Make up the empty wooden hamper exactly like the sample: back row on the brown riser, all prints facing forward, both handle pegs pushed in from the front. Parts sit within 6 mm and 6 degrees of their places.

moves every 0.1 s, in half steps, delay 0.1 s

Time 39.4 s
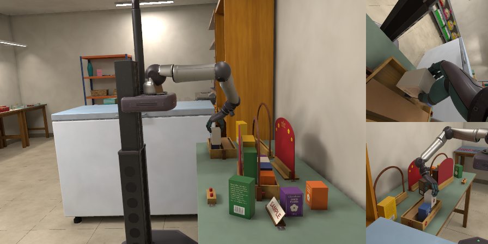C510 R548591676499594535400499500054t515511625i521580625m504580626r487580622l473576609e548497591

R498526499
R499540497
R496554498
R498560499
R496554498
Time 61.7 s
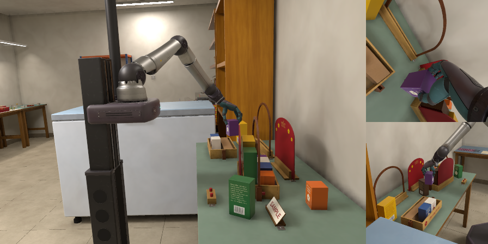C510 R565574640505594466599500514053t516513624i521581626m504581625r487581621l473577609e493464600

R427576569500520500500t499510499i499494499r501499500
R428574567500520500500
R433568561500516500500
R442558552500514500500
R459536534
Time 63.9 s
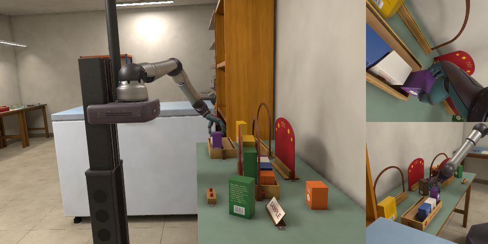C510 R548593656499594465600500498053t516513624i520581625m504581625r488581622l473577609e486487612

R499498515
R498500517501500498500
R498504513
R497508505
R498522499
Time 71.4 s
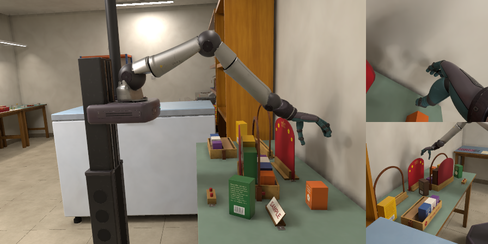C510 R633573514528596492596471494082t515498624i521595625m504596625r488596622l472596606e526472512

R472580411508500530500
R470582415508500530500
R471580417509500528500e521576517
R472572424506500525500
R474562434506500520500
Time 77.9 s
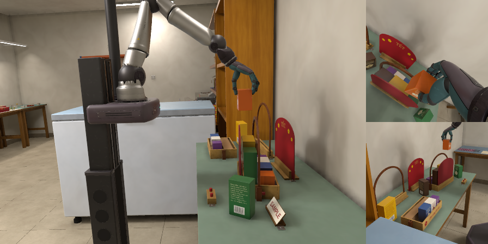C510 R563520547500600500600500495054t515512624i521580625m504580625r487580622l472577609e466416561

R433530599e444518575
R449534578e463522569
R468530553e478520554
R479526534e489518541
R483524527e492518536
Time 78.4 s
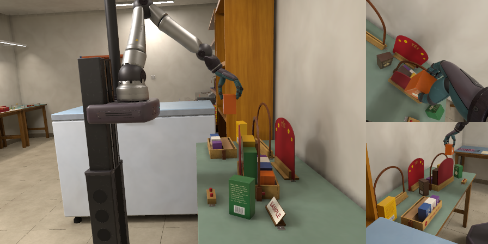C510 R553527564500600500600500495054t515512624i521580625m504580625r487580622l472577609e457420574

R483524527t499508499e492516530
R483528532500498500500e498512523
R480552546e512516526
R479574557e530520525
R482580551e548514507
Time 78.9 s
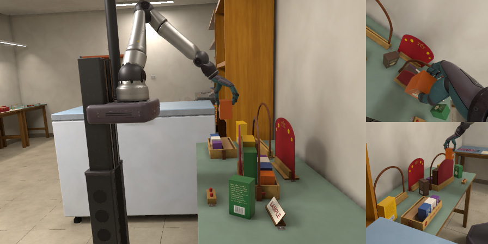C510 R549537573499600500600501496054t514511624i521580625m504580625r487580622l472577609e459424580

R488570539e564502478
R493560528e580494450
R495558529e585500448
R494574535e593520469
R493592548e597544498
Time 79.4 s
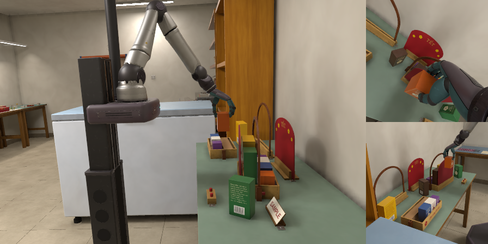C510 R548553581499600499600501496054t514511624i521580625m504580625r487580622l472577609e476425573

R494594550e597554507
R493582543503498499500e580554509
R494550526t501508500i499496500e548536505
Re520518505
R497502501
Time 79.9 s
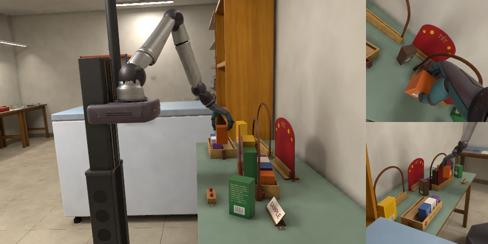C510 R547569590500600500600500497054t515512624i521580625m504580625r487580622l472577609e491435575

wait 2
Rt500509499m500497499r501499500
hold
R497498496
R498498495
hold
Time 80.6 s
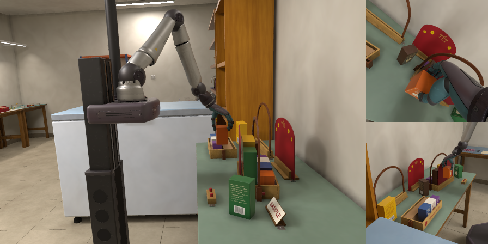C510 R547569590500600500600500497054t515512624i520581625m504580625r488580622l472577609e492435575

hold
hold
hold
B500504500
B500512500
B499521500
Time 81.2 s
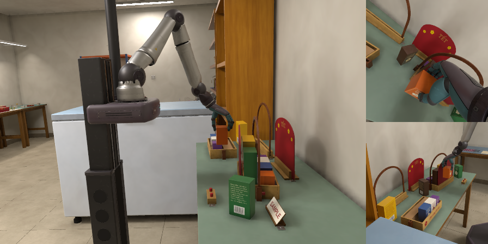C510 R547569590500600501600500497054t515512624i520581625m504580625r488580622l472577609e492435577

B499529500
B499536500
B498542500
B498547500
B498553501
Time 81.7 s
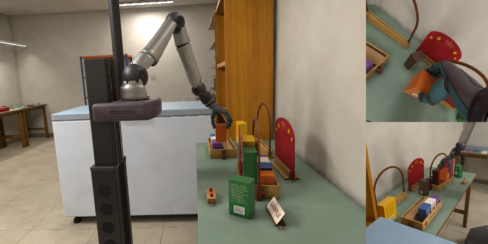C510 R548569609500600500600500497054t515512624i520581625m504580625r488580622l472577609e492435597

B498557501
B498560500
B498562500
B498563500
B498562500
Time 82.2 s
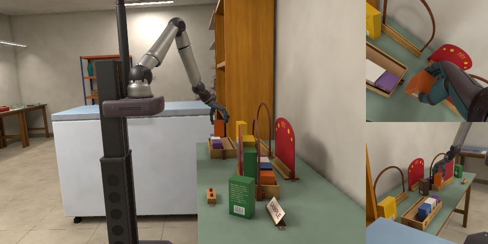C510 R549569642500600500600500497054t515512624i520581625m504580625r488580622l472577609e494435631

B498561500
B498559501
B498556501
B498551500
B498546500
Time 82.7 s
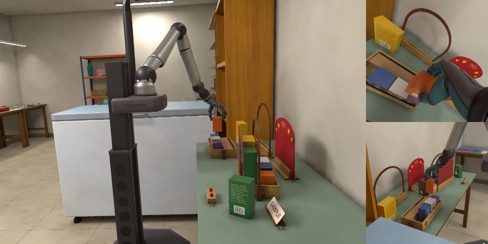C510 R550569674500600500600500497054t515512624i520581625m504580625r488580622l472577609e495435662

B499539500
B499532500
B499525500
R497498496500500500500t499508500i501495500r499499500 B499517500
B500509500
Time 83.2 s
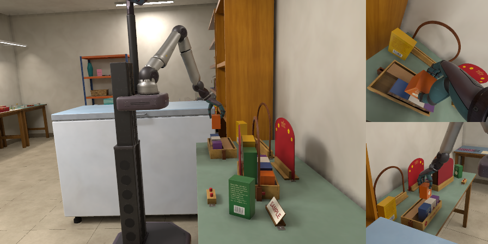C510 R551569693500600500600500497054t515512624i520581625m504580625r488580622l472577609e495435678

hold
hold
Rt500510499
hold
hold
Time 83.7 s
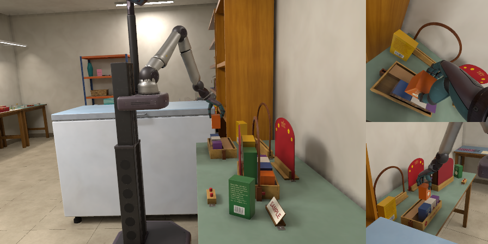C510 R551569694500600500600500497054t515512625i521580626m504580625r487580622l472577609e495435679

R498472519i500495499
R495450542
R492452581
R489480606
R489528606500498500500
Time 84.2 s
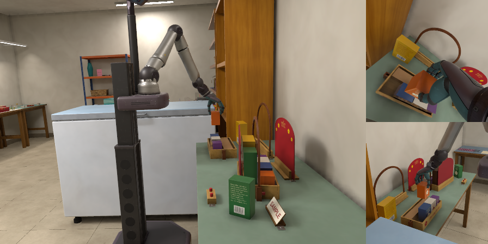C510 R550563704500600500600500497053t515512624i521580625m504580625r487580622l472577609e485433686

R492570587
R495600557
R496614536
R497608516
R495592506
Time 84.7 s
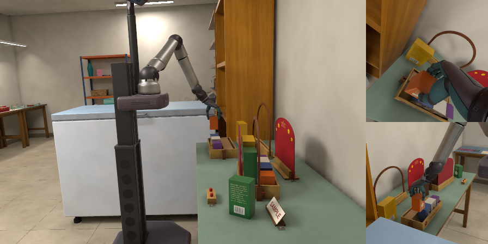C510 R549581720499600500600501498053t515512624i521580625m504580625r487580622l472577609e489451702

R496556498
R497524496
hold
hold
hold
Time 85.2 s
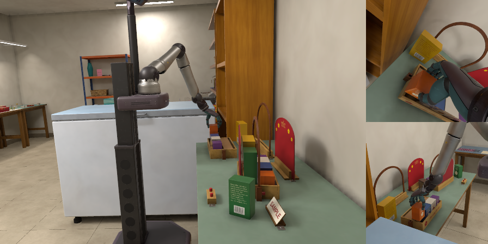C510 R549591720500600500600500498053t515512624i521580625m504580625r487580622l472577609e491458705

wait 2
R498500490500498500500
R499502484497498501500t501509499
R499504479497496501500
R501504480
R498506486
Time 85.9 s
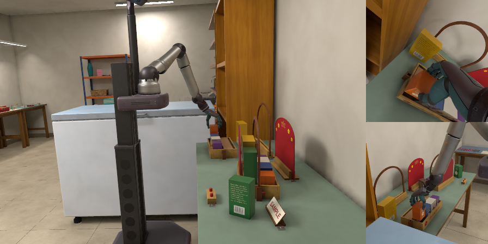C510 R549592718499600499600501500053t515512624i521580625m504580625r487580622l472577609e493458704

R498512490
R498526495
R499540497e533534496
R498554499e543546494
R497560501500500500500e551552487
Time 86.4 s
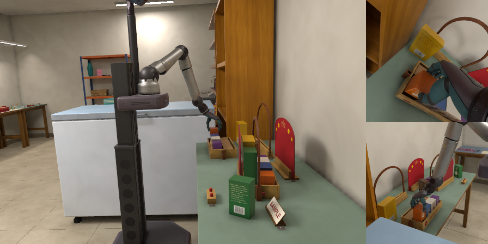C510 R549599717499600499600501500053t515512624i521580625m504580625r487580622l472577609e498463703

R497554501e540548490
R497540501
R497520501
R496508498
hold
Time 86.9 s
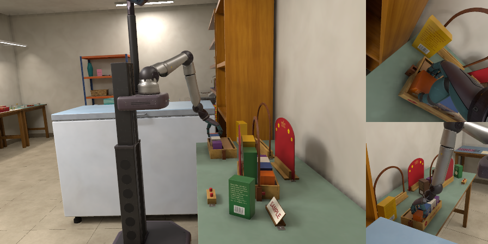C510 R549608717499600498600501500053t515512624i521580625m504580625r487580622l472577609e504471702

hold
Rt500507500i499497500m500498500
Rt500502500i500499500m500499500
Rt500499500i500501500m500501500r500501500l500501500
Rt500497500i500503500m500503500r500504500l500504500
Rt500495500i500505500m500505500r500506500l500506500
Rt500493500i500508500m500507500r500508500l500510500
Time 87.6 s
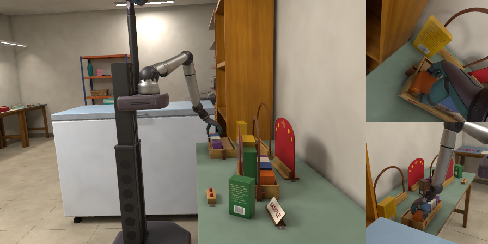C510 R549608717499600499600501500060t515508624i521583625m504583625r487584622l473581609e504471702

Rt500496500i500506500l500508500
Ri500503500
Rl500502499
Rl500502499
hold
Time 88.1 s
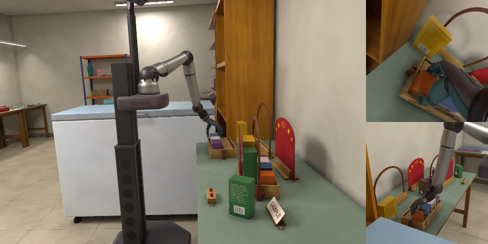C510 R549608717499600499600501500069t515504624i521589625m504588625r487589622l473589609e504471702

Rl501500500
hold
Rl500499501
R498496499
R499480497l499501500
R499464497
R499452497
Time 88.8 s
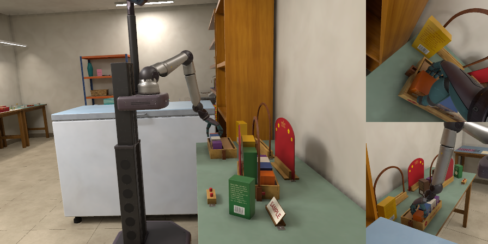C510 R549605717499600499600501500069t515504624i521589625m504588625r487589622l472591609e503468701

R495452496500502500500t500496500i500504500m500505500r500505500l500504498
R495458487500504500500
R494468475502506501500
R495476469502508501500
R492480465503508499500
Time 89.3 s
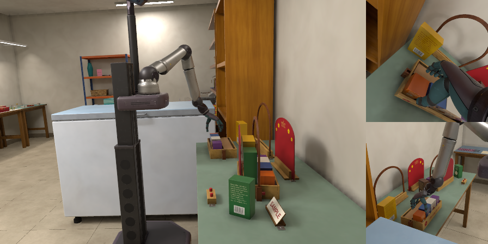C510 R549597714499600499600501496077t515501624i521593625m504593625r487594622l473591608e502460698

R492480465503508499500e511478477
R492480465503508499500e522480464
R494484462503508499500e532484456
R493492459503508499500e538490449
R492496456502510501500e540494448
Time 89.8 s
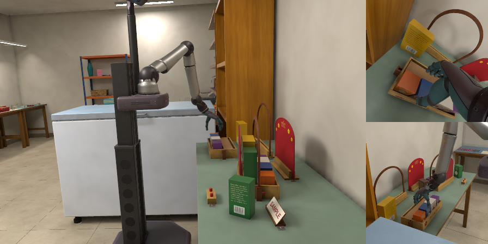C510 R548593706500600501600501490077t515501624i521593625m504593625r487594622l473591608e507456690

R490498455502510501500e539496448
R492496456503510499500e539498446
R490498455503508499500e538502443
R492496456504508500500e538502440
R490498455504510500500e536504440
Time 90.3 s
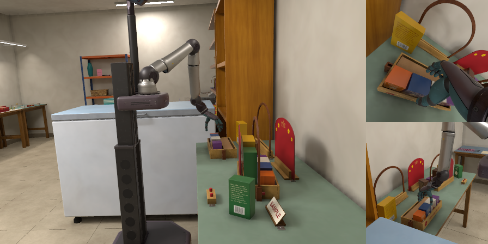C510 R546593697500600503599501483077t515501624i521593625m504593625r487594622l473591608e516456677

R492496456503510499500e534506439
R490498455503510499500e532508438
R492498456503510499500e530510437
R490498455503510499500e529512434
R490498455503510499500e528512433
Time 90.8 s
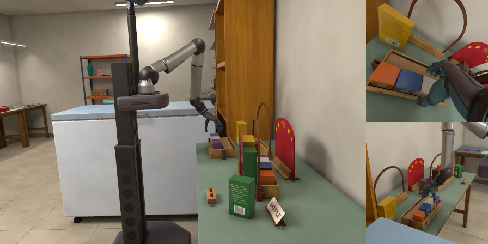C510 R545593687501600505597501475077t515501624i521593625m504593625r487594622l473591608e523457663

R490498455503510499500e525514430
R492496456504510500500e520514430
R492498456504510500500e519516427
R492498456503510499500e518518426
R490498455503510499500e516520426
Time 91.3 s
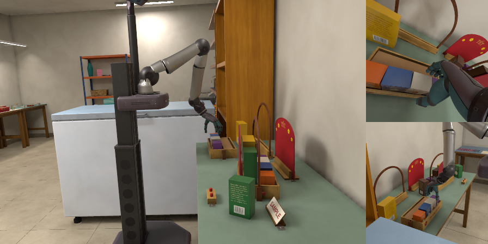C510 R543592677501600508595501467077t515501624i521593625m504593625r487594622l473591608e528461647

R492496456504510497500e511520426
R490496455503512499500e509522422
R490498455503512499500e506524423
R489498457503512499500e503524419
R491498458504510497500e500526422
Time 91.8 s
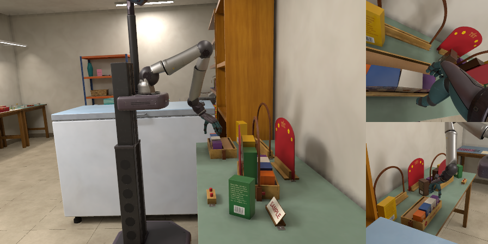C510 R542592668503599510591501459077t515501624i521593625m504593625r487594622l473591608e530466629

R492498456504510497500e496526420
R490498455504510497500e492528421
R490498455504512497500e488528419
R492498456503512499500e484530419
R492498456503512499500e480528422
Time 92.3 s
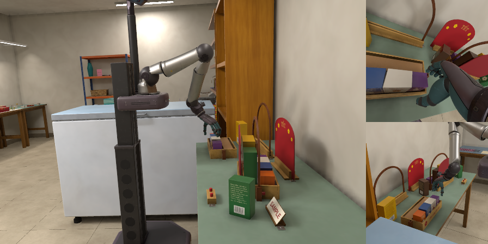C510 R540592658506599512587501451077t515501624i521593625m504593625r487594622l473591608e528472611

R492498456503512499500e479518432
R489498457504512497500e477520438
R491496458504512497500e473522436
R489498457504512497500e472518442
R492498456504512497500e474508452
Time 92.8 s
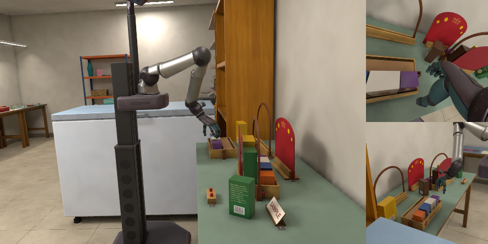C510 R539591648508599513582501443077t515501624i521593625m504593625r487594622l473591608e523477596

R491498458504512497500e471512450
R491498458503512499500e464516441
R489498457503512499500e462514444
R491498458502512496500
R491498458502512496500
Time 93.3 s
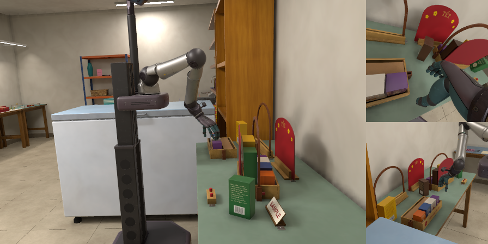C510 R537591639511598515577501436077t515501624i521593625m504593625r487594622l473591608e515479585

R491498458502512496500e464508456
R491498458504512497500e453516446
R489498457504512497500e453516451
R489496453504514497500e451508454
R488496428503520495500e424514437
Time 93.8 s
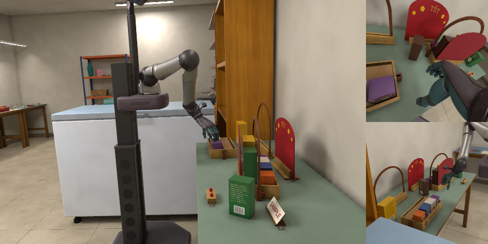C510 R536591629515598516570501429077t515501624i521593625m504593625r487594622l473591608e506481574

R486496400505530494500e385520416
R485496379506536492500e365518415
R485494373507538490500e356516426
R492494374505538489500e361516442
R494494373504538491500
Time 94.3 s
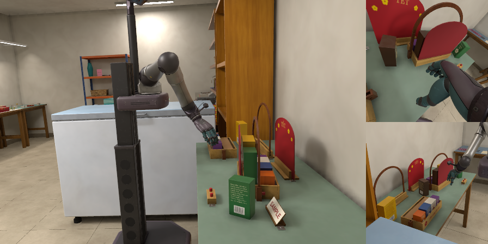C510 R534590603525596515549501413077t515501624i521593625m504593625r487594622l473591608e477485557

R498496375503536490500e390508471
R501494383503534490500e399516480
R501496419502524492500
hold
hold
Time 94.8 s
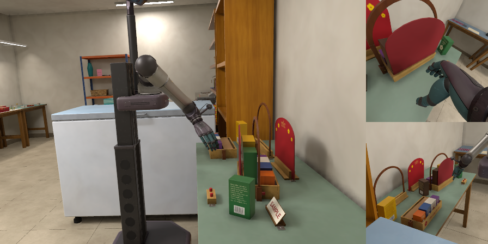C510 R534589581533594511529501404077t515501624i521593625m504593625r487594622l473591608e458486553

hold
hold
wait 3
R500500504
hold
hold
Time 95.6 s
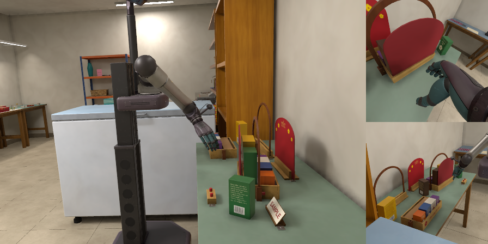C510 R535589581533594511529500404077t515501624i521593625m504593625r487594622l473591608e459487553

hold
R503498457500514496500
R507496412502528492500
R511494381503536490500
R514494378501536489500
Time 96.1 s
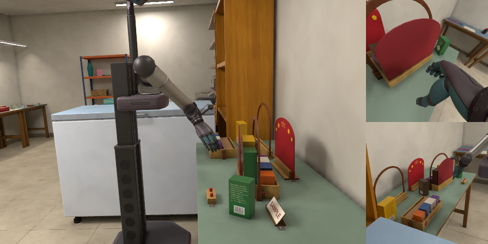C510 R536589572537593507519500402077t515501624i521593625m504593625r487594622l473591608e454487553

R515494376501536489500
R516494379499536488500
R515494376498536490500
R516496379498534490500
R516494379498534490500
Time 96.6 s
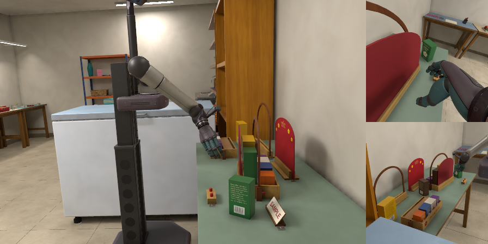C510 R540588543545589496491500400077t515501624i521593625m504593625r487594622l473591608e451488552

R516494379498532490500
R516494379497532492500
R516494379495532491500
R518494380495530491500
R518494380495528493500e530532501
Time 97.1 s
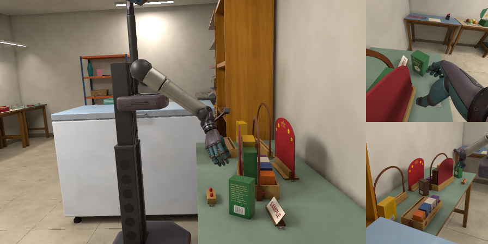C510 R544587514549586483466500406077t515501624i521593625m504593625r487594622l473591608e456493552

R516492379495528493500
R515494385496526494500
R513494395496524494500
R511494412495518496500
R506496445497512496500
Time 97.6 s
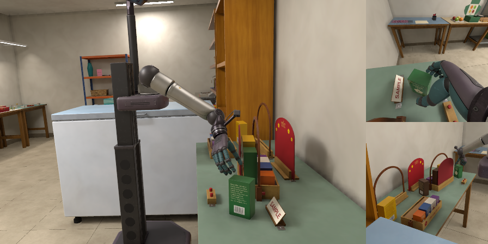C510 R548586487548583471448500415077t515501624i521593625m504593625r487594622l473591608e466500553

hold
hold
hold
hold
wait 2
R504522497t500505500i500495500m500495500r500495500l499499501
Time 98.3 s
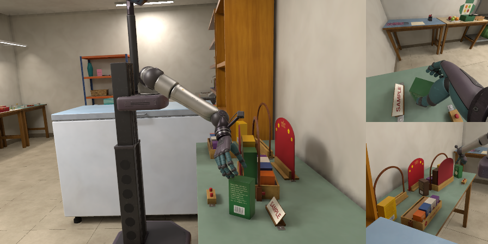C510 R549586482548582468445500417077t515501624i521593625m504593625r487594622l473591608e467501554

R508546493e521546508
R511562492t500502500i500499500m500499500r500495500
R510558494t500505500i500497500m500499500
R506538496t500501500i500499500
Rt500505500i500496500m500498500
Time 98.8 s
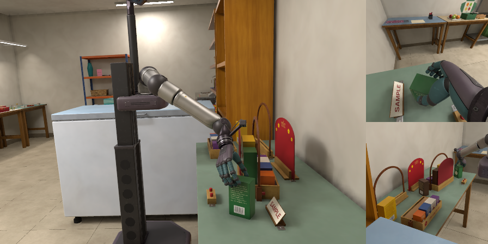C510 R551596480548582469445500417068t515506624i521588625m504590625r487588622l472590609e473511556

Rt500499500i500500501
Rt500505500i500494500m500494500r500494500l500495500
Ri500495500m500489500r500490500
Ri500492500m500495500r500495500l500495500
Rt500504500i500495500m500495500r500495500l500495500
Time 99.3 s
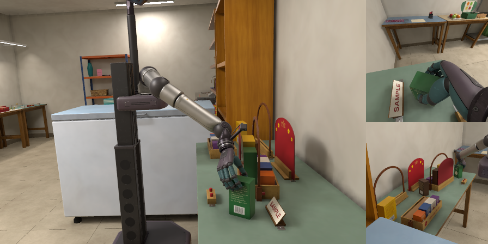C510 R551598480548582468445500417056t515511624i521582625m504581625r487581622l473585609e473511556

Rt500504500m501500500l500495500
R498498504t500504500i500500499
Rt500503500i500498500m500499500r500495500l500495500
Rt500507500i500495500m500498500r500499500
Rt500512499i500492500m500496500r500498500
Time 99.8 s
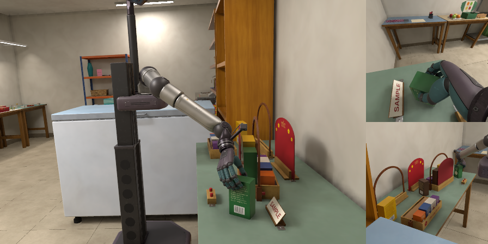C510 R551598480548582468445500417052t516513625i521579625m504580625r487578622l473578609e473511556

Rt500513498i500493499l500499500
Rt500514498i500491499m500496499r501498499
Ri500492499
Rt499511499i500493499
Rt499510499i500494499m500498500r500499500
Rt499509499
hold
Rt499508499i500495499r500499500
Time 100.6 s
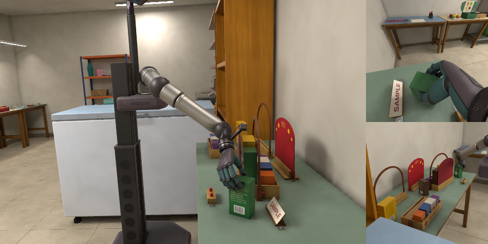C510 R551598480548582468445500417050t515513624i521577625m504578625r488578621l473577609e473511556

hold
R499496502i500495500
Rt500510499
R499496502
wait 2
R493466510500494500500t500509499
R487436523500488500500t500508499
R473418542498478499500
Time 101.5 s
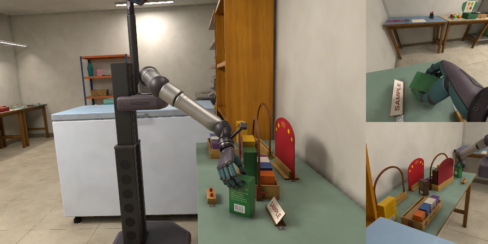C510 R551593481549582470447500415050t515513624i521577626m504578625r488578622l473577609e470506555

R460424565500466500500
R452436581500458500500i500496499e386424487
R452446590500454500500
R460454603500454500500
R467458611502456501500
